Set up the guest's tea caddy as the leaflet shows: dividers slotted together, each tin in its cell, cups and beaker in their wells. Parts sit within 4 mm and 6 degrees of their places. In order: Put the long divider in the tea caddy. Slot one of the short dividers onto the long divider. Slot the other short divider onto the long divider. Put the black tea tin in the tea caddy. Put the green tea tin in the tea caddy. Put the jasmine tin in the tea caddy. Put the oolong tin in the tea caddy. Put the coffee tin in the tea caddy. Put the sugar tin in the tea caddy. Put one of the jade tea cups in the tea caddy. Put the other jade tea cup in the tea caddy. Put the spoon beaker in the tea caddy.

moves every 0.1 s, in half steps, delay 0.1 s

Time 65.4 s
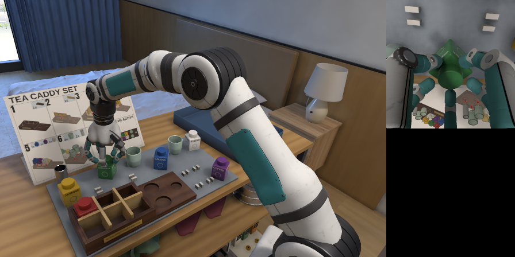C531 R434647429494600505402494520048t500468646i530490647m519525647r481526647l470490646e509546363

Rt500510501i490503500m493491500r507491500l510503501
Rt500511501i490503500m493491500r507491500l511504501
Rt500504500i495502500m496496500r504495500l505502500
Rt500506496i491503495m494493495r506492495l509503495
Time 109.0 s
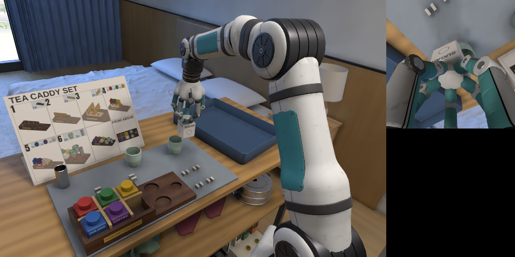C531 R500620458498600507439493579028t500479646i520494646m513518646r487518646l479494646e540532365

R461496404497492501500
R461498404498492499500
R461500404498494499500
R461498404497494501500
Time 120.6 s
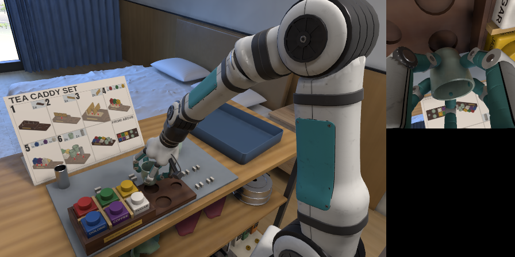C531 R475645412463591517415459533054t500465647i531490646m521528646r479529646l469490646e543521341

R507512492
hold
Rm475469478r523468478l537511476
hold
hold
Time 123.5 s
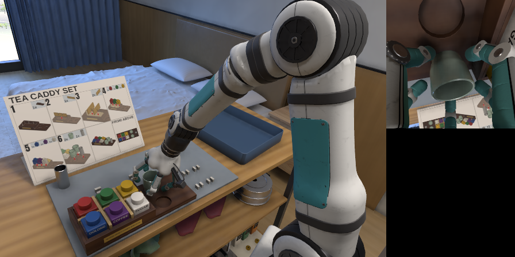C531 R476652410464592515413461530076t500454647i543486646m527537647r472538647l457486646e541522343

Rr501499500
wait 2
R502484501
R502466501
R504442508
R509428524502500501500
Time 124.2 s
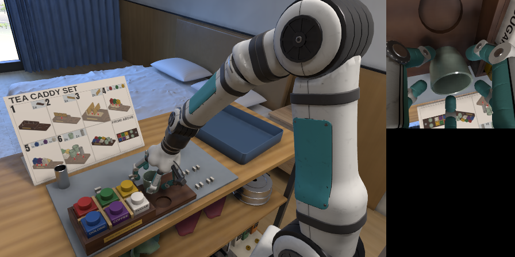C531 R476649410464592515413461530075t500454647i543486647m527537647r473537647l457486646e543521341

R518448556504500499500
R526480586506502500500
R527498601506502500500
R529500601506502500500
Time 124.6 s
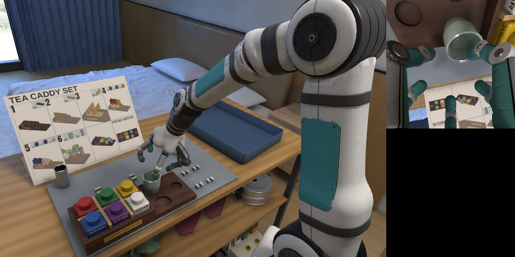C531 R479638422464592518413460530075t500454647i543486647m527537647r473537647l457486646e545521341

R530498599508502500500
R530498599509502499500
R530498599509502499500
R528500599508504500500
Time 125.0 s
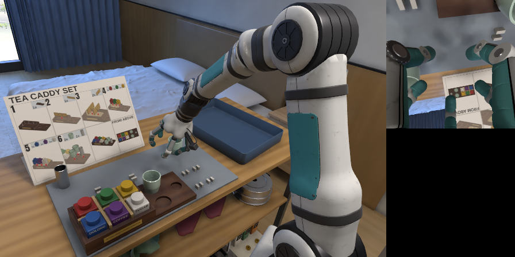C531 R486638447465591523413459528075t500454647i543486647m527537647r473537647l457486646e543527356

R527498594508504500500
R526500586509502499500
R519508558
R510514528
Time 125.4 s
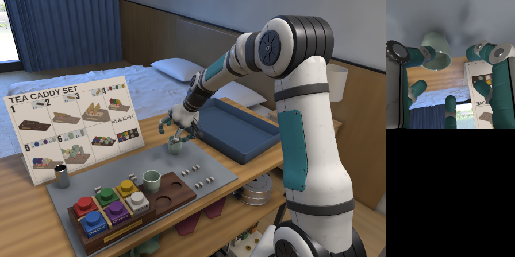C531 R491639465466590528414458528075t500454647i543486647m527537647r473537647l457486646e542531365

R503510509
hold
R501498498502500501500
hold
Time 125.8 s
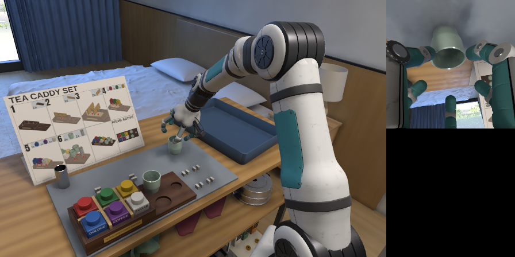C531 R492641470466589529414458527075t500454647i543486647m527537647r473537647l457486646e542533368

hold
R501512498
R499528497
R499546497502502501500
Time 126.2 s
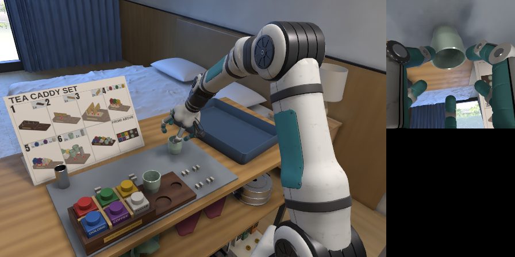C531 R492642470466589530414458527075t500454647i543486647m527537647r473537647l457486646e542534368

R501554496
R503546497
R503530499
R501512498500500500500
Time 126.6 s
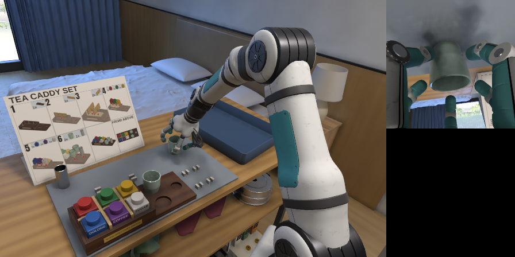C531 R492653469466589530414457528075t500454647i543486647m527537647r473537647l457486646e540537372

hold
hold
Rt500502500i498501500m499499500r501499500l501500500
Rt500505500i495502500m497496500r503496500l505501500
Rt500508500i492503500m495493500r505493500l508502500
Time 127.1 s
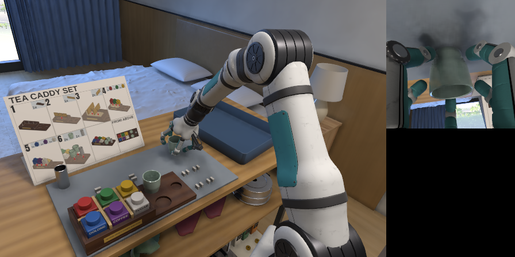C531 R491655469466589530414457528074t500455647i543486647m527537647r474537647l457486646e540538373

Rt500510500i490503500m494491500r506491500l510503500
Rt500511500i489503500m493490500r507491500l511504500
Rt500508497i488503496m493491496r507490496l511504496
Rt500519490i474508486m485479487r517476485l524508487
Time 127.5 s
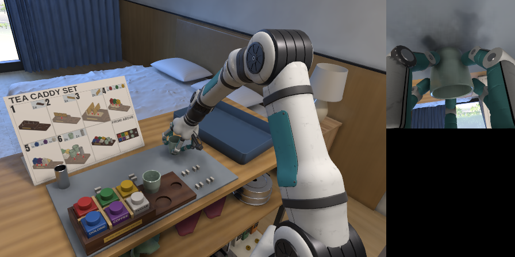C531 R492654469466589530414458528058t500463648i534489647m521529647r478531648l467489647e540538373

Rt500530483i461512474m477468475r525465473l536512476
Rt500530483i461512474l536512476
Rt500530484
Rm477471478r523468477l535512478
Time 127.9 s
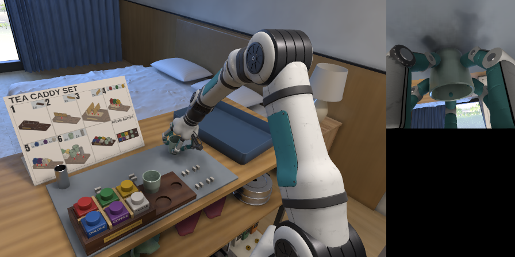C531 R491655469466589530414458528053t500464646i533490646m520526645r480528645l469489645e540538373

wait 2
R503484499
R503466499
R501440498
R499418496
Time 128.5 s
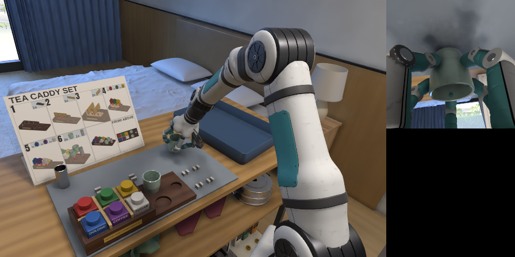C531 R492650469466589530414458528053t500465645i533490646m520526645r480529645l469490645e541535370

R500414479500494500500
R499428458498488499500
R497458430499480497500
R495484408499474497500
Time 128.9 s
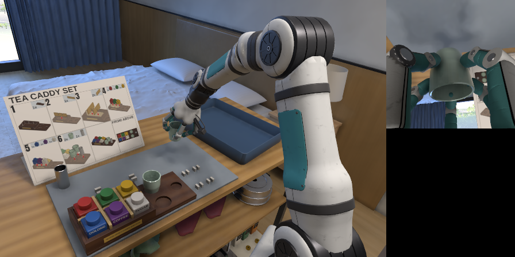C531 R491634463464589528412458522053t500465645i532490646m520526645r480529645l469490645e544528360

R494496398499472497500m477472478r522467476l535511478
R494498398499472497500
R494500398497472497500
R494500398497470497500
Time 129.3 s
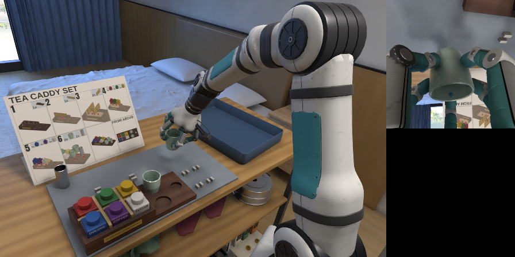C531 R490633444462590521409460506053t500465645i533490646m520526645r479528645l469489645e546523350

R494498398497470497500
R496496400497472497500
R494498400497472497500
R494500400499472497500
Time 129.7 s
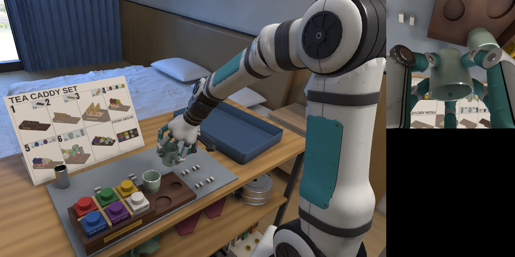C531 R488633421461591511408462487053t500465645i533490646m519527644r479528645l469489645e550519338

R496506400499472497500
R497516409497474497500
R497544442496482499500t500530484i461510475m478471479r523468477
R498568479
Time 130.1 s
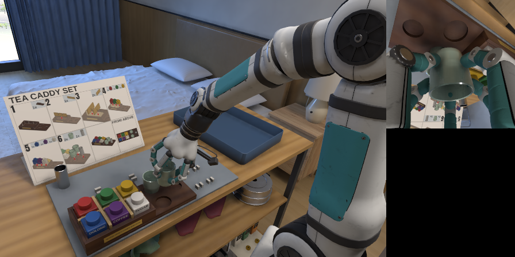C531 R487635399461592502412464468053t500465645i533490646m519527644r479528645l469489645e554518328

R501564496
R502540501500500500500
R502516501
hold
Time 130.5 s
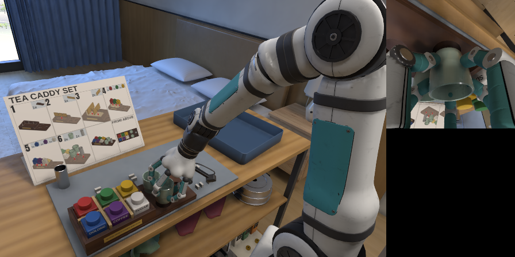C531 R487648397461592500413464466053t500465646i532490646m519527645r479528645l469489645e549519334

hold
hold
R502500501
R502504501t500530483i461510474l534513478
R502508501503500499500
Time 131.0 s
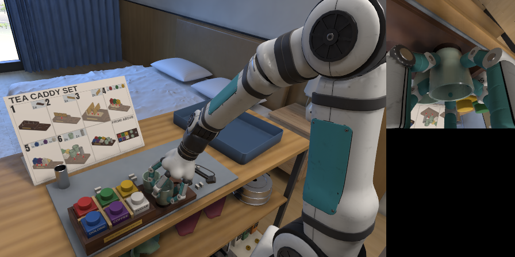C531 R487648396461592500413464466053t500465646i532490646m519527645r479528645l469489645e549519335

R502510501
R503510499
R503508499
R502508501
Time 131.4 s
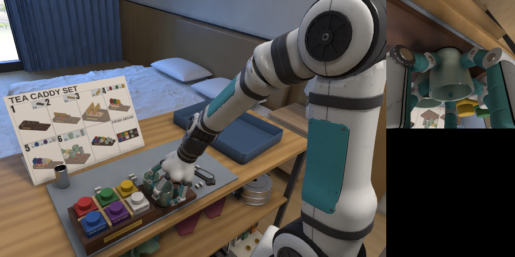C531 R487651397462593501413465465053t500465645i532489645m520526645r479528645l469490645e548519336

R502506501
R503504499i461510474l535511478
hold
hold
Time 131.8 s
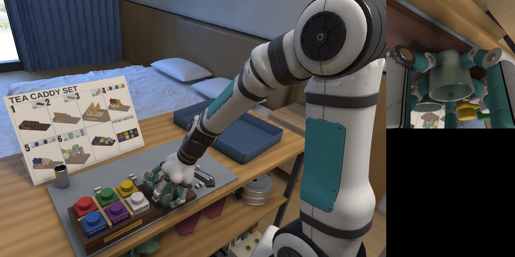C531 R487652397462592501413465466053t500465645i532489645m520526645r480528645l469490645e547520337

R502498501
hold
Rt500516493i478506490m488484492r513482491l519506492
Rt500499500i499500500m500499500r500499500l501500500
Ri501500500m500500501r500500501l500500501
Rm500501500r500500499l500500499
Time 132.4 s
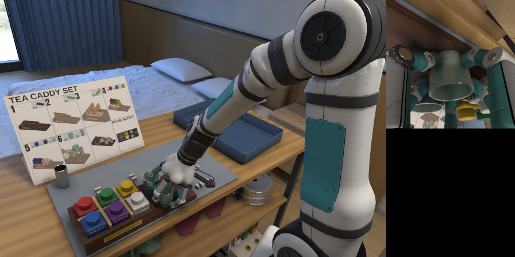C531 R487652397462592501413465466056t500463646i534489646m521527645r478530646l467489645e547520337

Rt500500499r500500499l500500499
Ri500500499m500500499r500500499l500500499
Rt500496500i504498500m502504500r498503500l496499500
Rt500491501i509497500m506508500r496506501l491497501
Ri509497501m506508501r495506501l490497501
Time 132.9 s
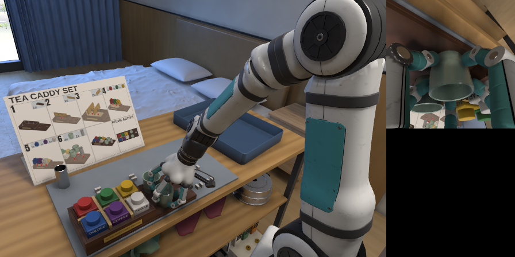C531 R487652397462592501413465466060t500461645i535489646m522529645r477531645l466488645e547520337

Rt500496501i506498501m504505501r497504501l493498501
hold
hold
hold
hold
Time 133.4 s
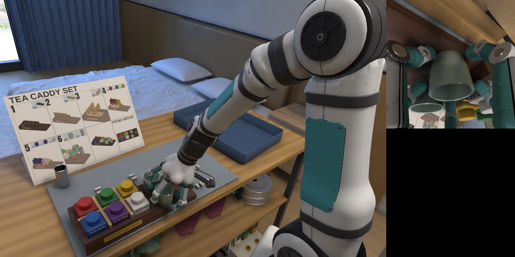C531 R487652397462593501413465466075t500455646i544486647m527536646r473537647l457486646e547520337

R502486501
R502468501
R503442499
R496424499t500501500i498501500m499499500r501499500l501500500
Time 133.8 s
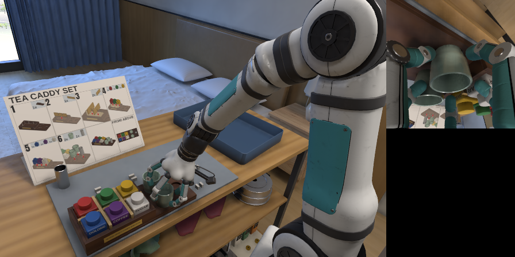C531 R487648397462593501413465466075t500455646i544486647m527536646r473537647l457486646e549519335

R472426504501502503500t500505500i495502500m497497500r503496500l504501500
R444444512501504503500
R421470517503508503500t500505500i495502500m497497500r503496500
R406490519503510503500t500505500i495502500m498497500r503496500l504502500
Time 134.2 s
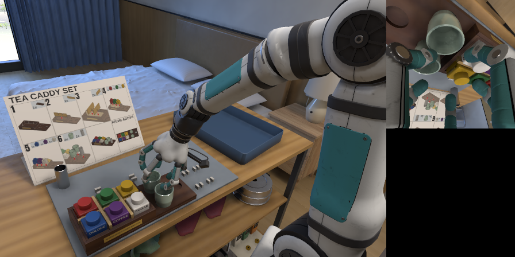C531 R478634398461592504413464467067t500459646i540487647m525534646r476533646l460486646e552518328

R402498518505510504500i496501500m498496500
R402500518505510504500m498497500l503502500
R402500518505510506500t500502500i497501499r502498499l502501500
R402498518506510506500t500506498i491503497m495494498r505493497l507502498
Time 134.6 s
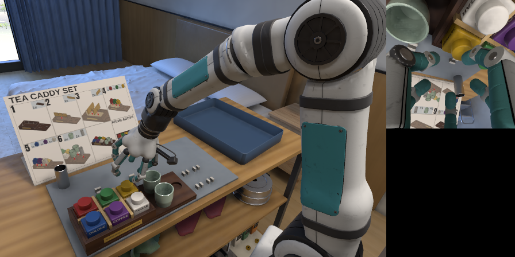C531 R457634402460591510411464473059t500463646i535489647m522530646r478530646l463488646e543520335

R402498518507510504500t500499500i501500500m500500501r500500501l501500500
R402498518505510504500t500498501i502499501m500501501r499501501l500500501
R402498518505510506500
R404498518506510506500m501501500
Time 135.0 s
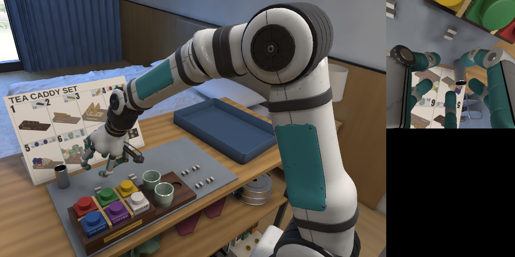C531 R434634406459590516410463478056t500463647i534489646m521529647r479529646l465489646e531524342

R404498518506510506500r499501500
R404498518505510506500
R411504516505508504500
R422512513505508504500
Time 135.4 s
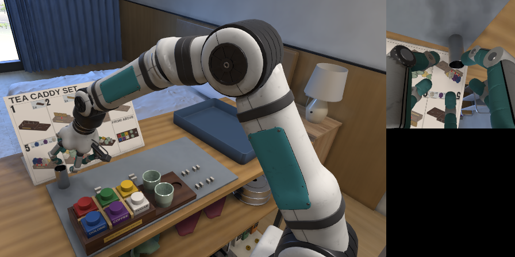C531 R413634411458588523410461484058t500463647i535489647m522530647r478530647l465489647e518532347

R453520510
R482522505
R499512502501500503500
hold
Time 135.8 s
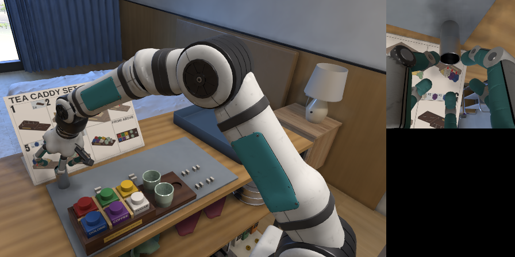C531 R403638412457587525410460486058t500463647i535489647m522530647r478530647l465489647e509539349

R504498499
hold
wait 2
R504498501
R505498504
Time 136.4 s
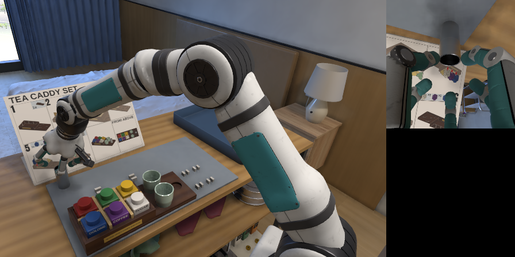C531 R404639412457587526410459485058t500463647i535489647m522530647r478530647l465489647e509539349

hold
hold
hold
R503506499
R501518498
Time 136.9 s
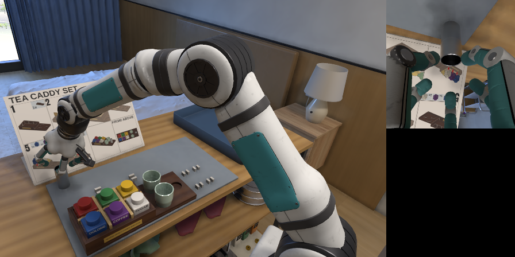C531 R404639413457587526410459485058t500463647i535489647m522530647r478530647l465489647e509539350

R500530500
R502536501
R504532499
R504520499
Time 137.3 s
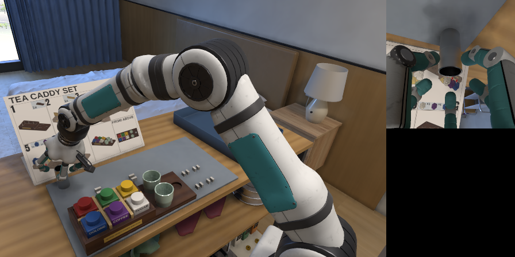C531 R403645412457587526410460485058t500463647i535489647m522530647r478530647l465489647e507541351

hold
R502500501
Rt500503500i498501500m499499500r501499500l502500500
Rt500506500i495502500m497496500r503496500l505501500
